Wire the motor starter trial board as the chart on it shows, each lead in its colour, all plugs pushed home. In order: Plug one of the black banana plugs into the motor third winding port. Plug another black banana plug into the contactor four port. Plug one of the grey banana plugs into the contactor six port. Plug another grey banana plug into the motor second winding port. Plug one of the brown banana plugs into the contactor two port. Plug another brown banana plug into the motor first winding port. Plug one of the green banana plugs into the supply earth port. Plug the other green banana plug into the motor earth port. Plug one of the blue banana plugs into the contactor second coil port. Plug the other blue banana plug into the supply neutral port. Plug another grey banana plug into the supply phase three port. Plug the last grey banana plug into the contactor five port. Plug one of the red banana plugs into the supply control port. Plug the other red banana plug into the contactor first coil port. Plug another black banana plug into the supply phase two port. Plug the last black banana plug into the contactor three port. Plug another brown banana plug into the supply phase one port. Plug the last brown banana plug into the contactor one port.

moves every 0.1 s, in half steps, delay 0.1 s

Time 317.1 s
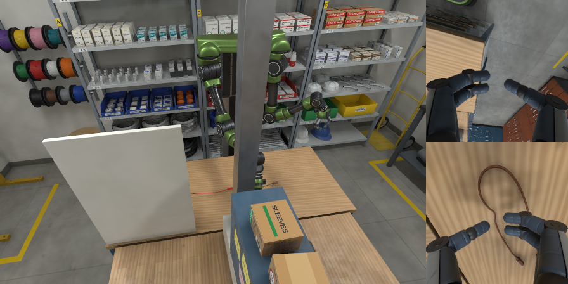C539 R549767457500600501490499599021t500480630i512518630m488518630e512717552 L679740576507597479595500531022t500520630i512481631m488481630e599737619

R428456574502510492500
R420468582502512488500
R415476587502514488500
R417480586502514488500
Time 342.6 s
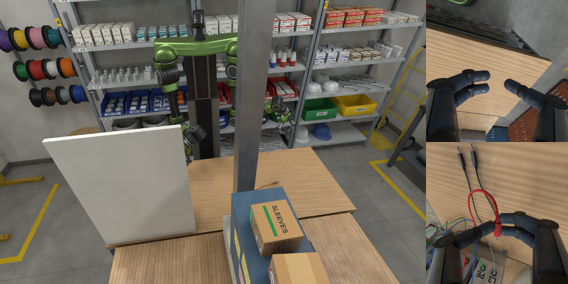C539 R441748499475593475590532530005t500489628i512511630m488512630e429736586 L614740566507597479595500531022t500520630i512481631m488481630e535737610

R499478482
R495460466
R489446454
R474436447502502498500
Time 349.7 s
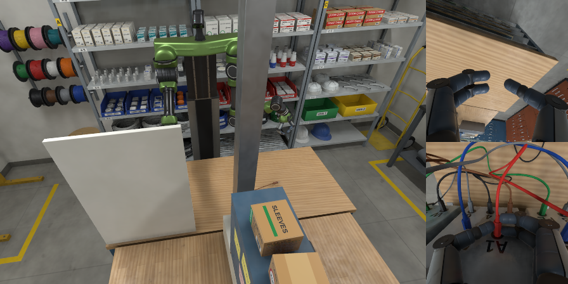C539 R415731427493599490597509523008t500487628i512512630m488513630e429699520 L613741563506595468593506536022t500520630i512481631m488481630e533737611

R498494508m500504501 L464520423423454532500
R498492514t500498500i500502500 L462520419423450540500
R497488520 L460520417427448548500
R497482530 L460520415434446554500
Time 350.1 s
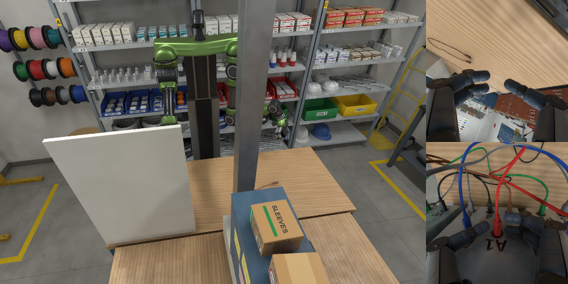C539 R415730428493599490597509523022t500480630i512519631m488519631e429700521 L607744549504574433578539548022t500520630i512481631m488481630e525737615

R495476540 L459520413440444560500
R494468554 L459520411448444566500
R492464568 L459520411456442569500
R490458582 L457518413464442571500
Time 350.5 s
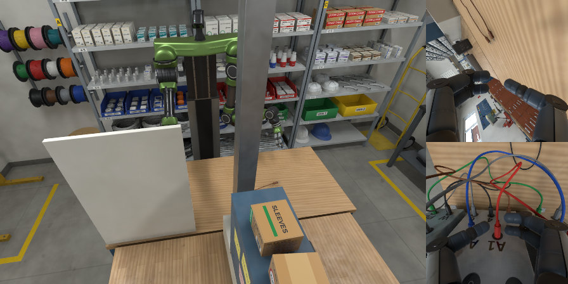C539 R414727434493599490597510523022t500480629i512519630m488519631e428704524 L600747533509547412543578547022t500520630i512481631m488481630e520736619

R485458594500502500500 L454518417472444571500
R473466603 L438516432480446571500
R459482609500504498500 L419514450488448570500
R441502616498506496500 L391510475494450568500
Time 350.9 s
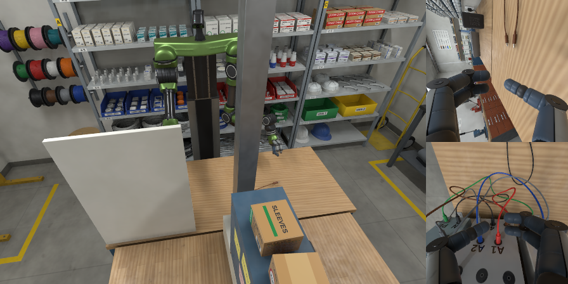C539 R412721446493599489597510523022t500480629i512519630m488519631e427712532 L594749521521537410499592538022t500520630i512481631m488481630e522736621

R427518620496506496500 L372508494500452564500
R417528622496508496500 L360506506504454560500
R414532623496510494500 L358504512508456558500
R413532621498512494500 L360504514512458556500
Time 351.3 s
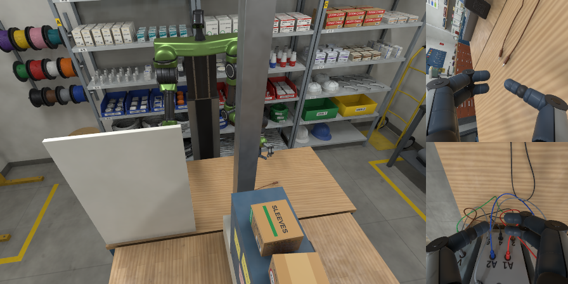C539 R401722467494599486598508519022t500480629i512519630m488519631e422723545 L574751516533547418449582526022t500520630i512481631m488481630e521735629

R415534621500512492500 L364504514518460556500
R415534619500512494500 L366504512522460555500
R415534620498512494500 L366504510526460553500
R415532620496514494500 L362502510529460551500
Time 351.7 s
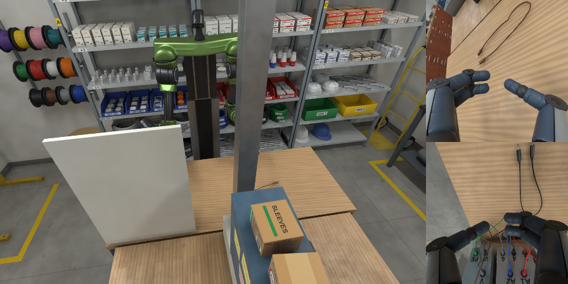C539 R386728487498599485599504513022t500480629i512519630m488519631e416730562 L551753519534564431421559516022t500520630i512481631m488481630e526734634

R415532622496514494500 L360502512533460551500
R415532620496512496500 L358502512539460551500
R417534620496512498500 L356504510545458549500
R421532616494512498500 L352504508551458547500
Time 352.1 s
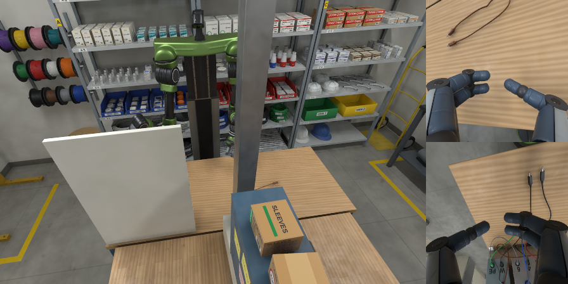C539 R372734507500598483600500505022t500480629i512519630m488519631e415735578 L527754521527584453405531502022t500520630i512481631m488481630e533736626

R427530610492512500500 L352504508555458544500
R441524590494510500500 L354504508557460540500
R456516565496506502500 L364504508557462534500
R475508539498504502500 L390502507549470527500
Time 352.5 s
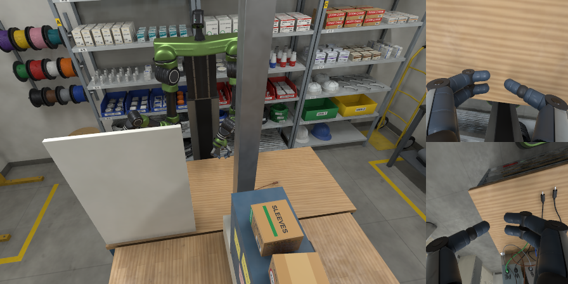C539 R359739526500598479600499499022t500480629i512519630m488519631e419737591 L502756523511598486402509484022t500520630i512481631m488481630e532737609

L420502504537478519500
L454500503520488511500
hold
hold
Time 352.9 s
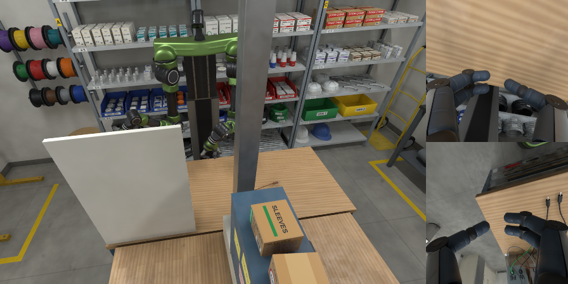C539 R356740530499597478600500497022t500480629i512519630m488519631e421737593 L487756525499599511404503471022t500520630i512481631m488481630e528736599

hold
hold
hold
hold
hold
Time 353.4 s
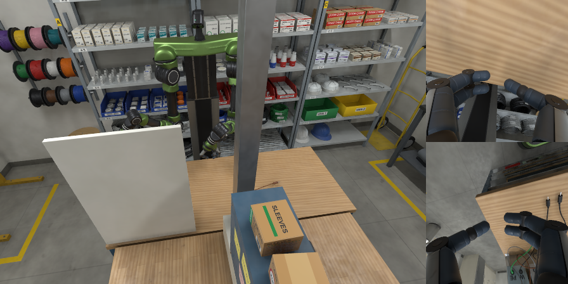C539 R356740530499598478600500497022t500480629i512519630m488519631e421737593 L486756525498599512405502470022t500520630i512481631m488481630e528736598

R502498502 L504500502
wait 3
R502498502
hold
hold
R502494504 L502494502
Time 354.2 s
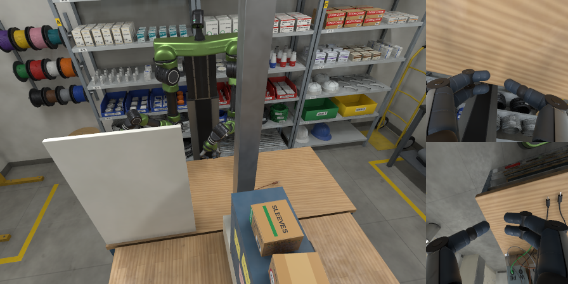C539 R356740530499598478600500497022t500480629i512519630m488519631e421737593 L486756525498599512405502470022t500520630i512481631m488481630e528736598

R502482504e500484500 L500482502e500482498
R502464502e500466500 L500464502e500466498
R502446502e498452496 L500446502e500450496
R502438502e496448494 L502438502e498446496
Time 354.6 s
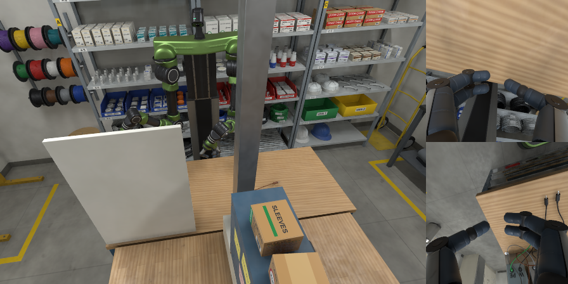C539 R356736530499598478600500497022t500480629i512519630m488519631e420735593 L486753525498599512405502470022t500520630i512481631m488481630e528734598

R500438502e496446494 L502438502e498446496
R500442502e498446498 L502442502e500446496
R500448502e502446502 L502450502e500446500
R502462502e506450508 L502462502e502450504
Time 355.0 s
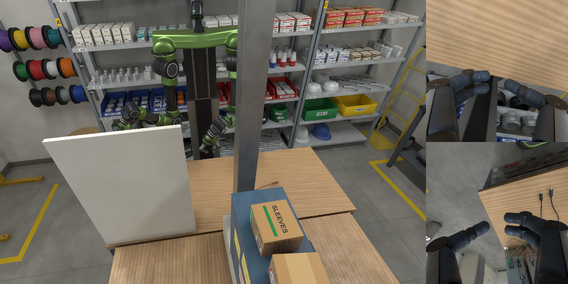C539 R356726530499598478600500497022t500480629i512519630m488519631e420726593 L486743525498599512405502470022t500520630i512481631m488481630e528725598

hold
R502492504
hold
hold
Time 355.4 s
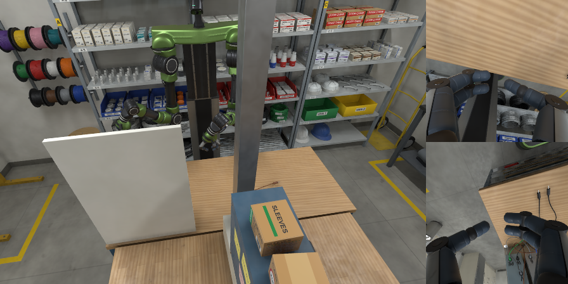C539 R356723530499598478600500497022t500480629i512519630m488519631e421720594 L486739525498599512405502470022t500520630i512481631m488481630e528719598

L500498502
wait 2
B500496500
B500487500
B500477500
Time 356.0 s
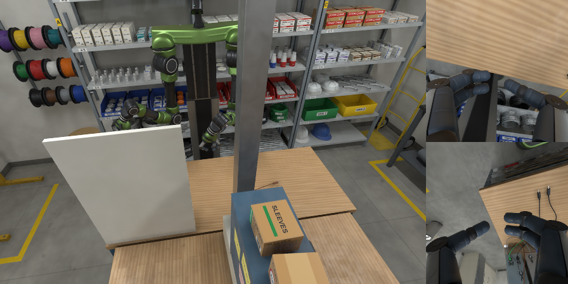C539 R356723530499598478600500497022t500480629i512519630m488519631e420720594 L486739525498599512405502470022t500520630i512481631m488481630e527719598

R492502500 B500467500
B501458500
B501450501
B501445501
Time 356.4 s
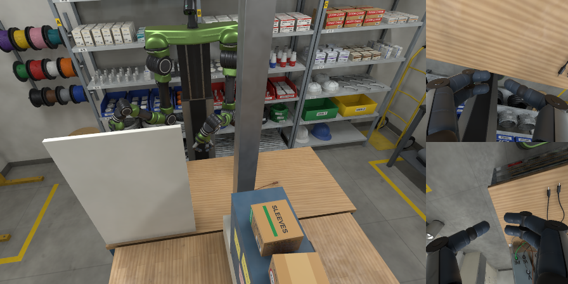C539 R343722528499597478600501497022t500480629i512519630m488519631e407720591 L473739523498599512405501470022t500520630i512481631m488481630e514719596

B500442500
B500440500
B500440501
B501442501
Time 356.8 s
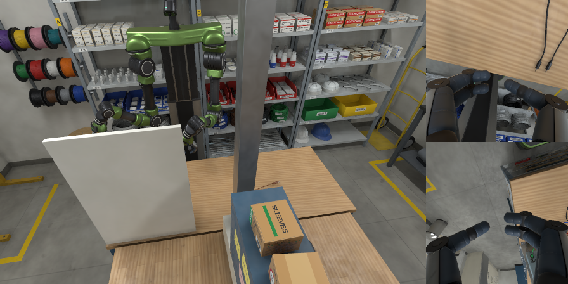C539 R318723524499598478600500497022t500480629i512519630m488519631e383720588 L448739519498599512405502470022t500520630i512481631m488481630e490719593

B501446500
B501452500
B500459500
B500468500
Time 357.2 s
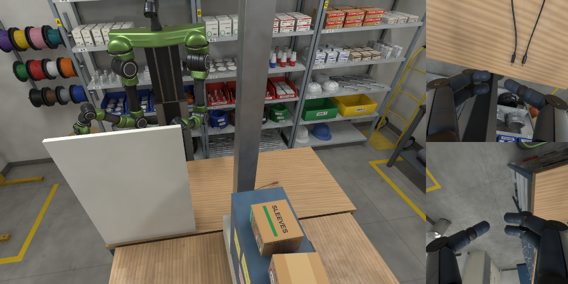C539 R297723521499598478600500497022t500480629i512519630m488519631e359720584 L427739516498599512405502470022t500520630i512481631m488481630e467719589

B500478500
B500488500
hold
hold
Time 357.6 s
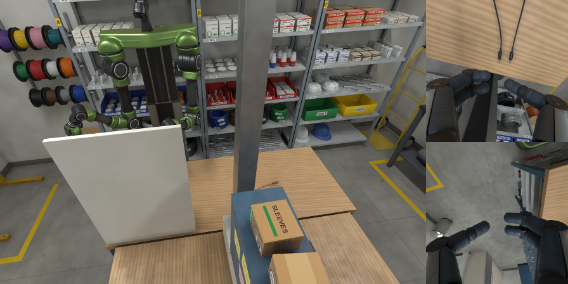C539 R284723519499598478600500497022t500480629i512519630m488519631e349720583 L414739514498599512405502470022t500520630i512481631m488481630e456719588

hold
hold
hold
L496518502
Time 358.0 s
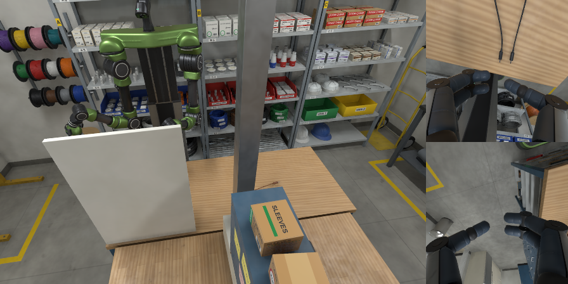C539 R285723519499598478600500497022t500480629i512519630m488519631e349720582 L415739514498599512405502470022t500520630i512481631m488481630e456719588

L496542502
L496580502500502500500
L492602502
L492600502
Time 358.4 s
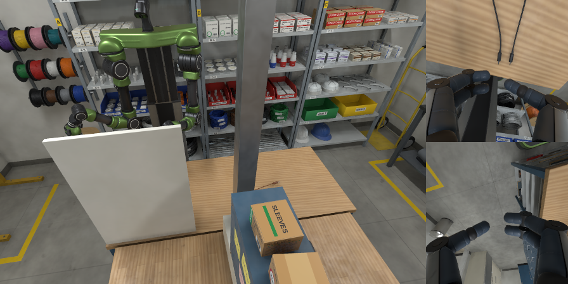C539 R284723519499598478600500497022t500480629i512519630m488519631e349720582 L414745514498599512405502470022t500520630i512481631m488481630e457719590

L492580502
L496548502
hold
L500506502
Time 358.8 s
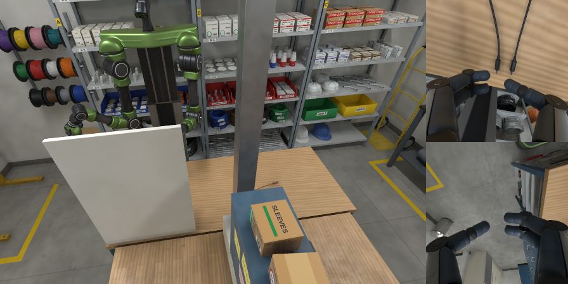C539 R285723519499598478600500497022t500480629i512519630m488519631e349720582 L413760514499599512404502471022t500520630i512481631m488481630e457719593

hold
hold
hold
L502514500500502500500
L502532500
